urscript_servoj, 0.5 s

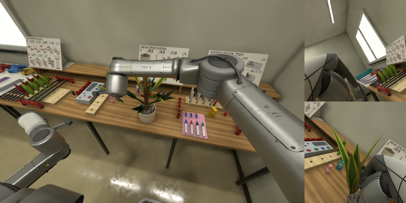R joints 99 3 -80 74 -130 65 -96, 569 313 280, 13 16 -98, 92 34 18, 0, tips 17 40 134, 18 61 135, 7 49 68, -11 46 61. L joints -29 50 1 130 -39 -89 97, 353 638 261, 34 64 -68, -15 -68 -72, 14, tips 15 -29 134, 17 -72 135, 7 -47 80, -11 -44 71. Torso joints 750. Base. Camera 134 23 713, 71 16 -69, 22 -98 0
servoj([1.7209, 0.0580, -1.3882, 1.2849, -2.2755, 1.1313, -1.6761]) # right
rq_move(255) # right
set_thumb([0.017, 0.040, 0.134]) # right
set_index([0.018, 0.061, 0.135]) # right
set_middle([0.007, 0.049, 0.068]) # right
set_ring([-0.011, 0.046, 0.061]) # right
servoj([-0.5092, 0.8677, 0.0214, 2.2720, -0.6730, -1.5541, 1.6999]) # left
rq_move(220) # left
set_thumb([0.015, -0.029, 0.134]) # left
set_index([0.017, -0.072, 0.135]) # left
set_middle([0.007, -0.047, 0.080]) # left
set_ring([-0.011, -0.044, 0.071]) # left
set_torso([0.750])
set_base([0.000, 0.000, 0.0000])

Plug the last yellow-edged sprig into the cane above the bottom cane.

servoj([1.7688, 0.0811, -1.4574, 1.2920, -2.3299, 1.1748, -1.7067]) # right
rq_move(254) # right
set_thumb([0.018, 0.050, 0.130]) # right
set_index([0.019, 0.051, 0.131]) # right
set_middle([0.007, 0.049, 0.067]) # right
set_ring([-0.011, 0.045, 0.061]) # right
set_ring([-0.011, -0.043, 0.070]) # left
